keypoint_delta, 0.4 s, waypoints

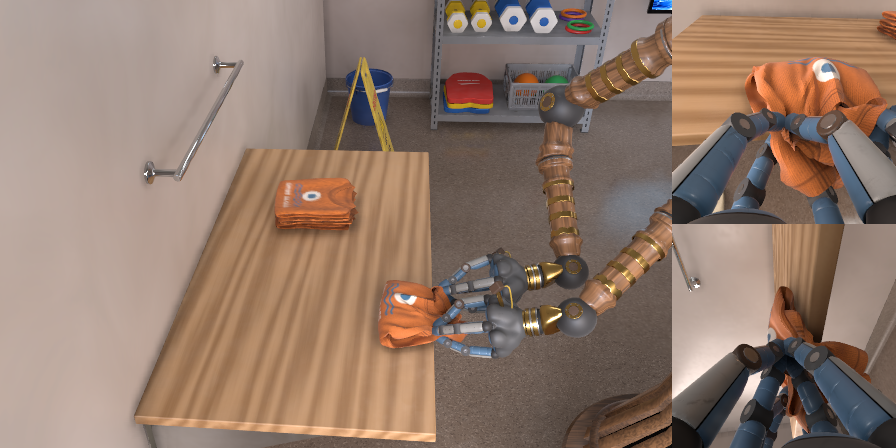R 229 1046 1215, -99 13 -4, 12 69 -71, 3, tips 0 -9 181, 10 0 183, -1 13 181, -7 2 182. L 202 1067 1100, -93 31 20, -8 -70 71, 4, tips 0 14 179, 13 2 180, -2 -9 180, -14 -2 179. Base. Camera 1080, -2 57 82, 100 3 0

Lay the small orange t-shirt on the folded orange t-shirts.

R506507502500500495499494502t500530479i457501468m501461471r542499469 L500500500500503497500497503t500474483i463498472m502538471r535503474 B500500500
